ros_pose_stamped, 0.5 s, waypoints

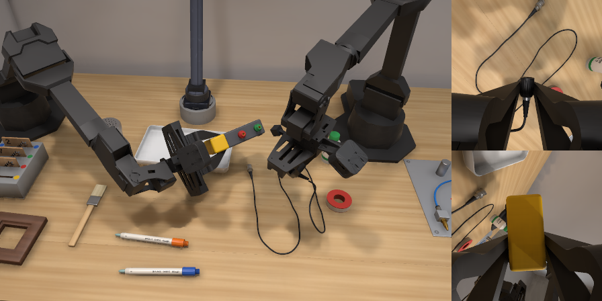R 259 81 122, -71 70 -12, -55 -44 71, 32. L 334 237 125, -17 3 -98, -76 63 15, 15. Camera 870 134 662, -74 -5 -67, -7 100 1
right_pose: {position: {x: 0.2592, y: 0.0808, z: 0.1216}, orientation: {x: 0.528, y: -0.531, z: -0.662, w: 0.008}}
right_gripper: {position: 0.0320}
left_pose: {position: {x: 0.3335, y: 0.2366, z: 0.1246}, orientation: {x: 0.428, y: -0.900, z: -0.051, w: 0.072}}
left_gripper: {position: 0.0150}

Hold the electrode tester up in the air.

right_pose: {position: {x: 0.1839, y: 0.1331, z: 0.1388}, orientation: {x: 0.352, y: -0.625, z: -0.684, w: 0.131}}
right_gripper: {position: 0.0221}
left_pose: {position: {x: 0.2330, y: 0.2513, z: 0.1558}, orientation: {x: 0.218, y: -0.965, z: -0.130, w: 0.060}}
left_gripper: {position: 0.0049}
